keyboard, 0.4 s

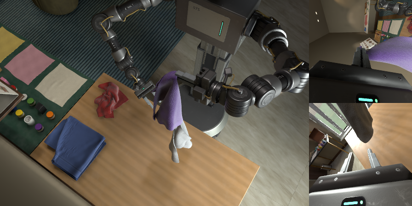R -33 1461 744, 60 44 -67, -80 41 -45, 42. L 61 831 525, -80 18 56, 2 96 -28, 3. Base. Camera 2482, -2 89 46, 100 3 0

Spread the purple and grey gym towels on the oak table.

R> a22 r4 s11 e9 j8 x3 L> a43 s20 i1 q8 j2 x3
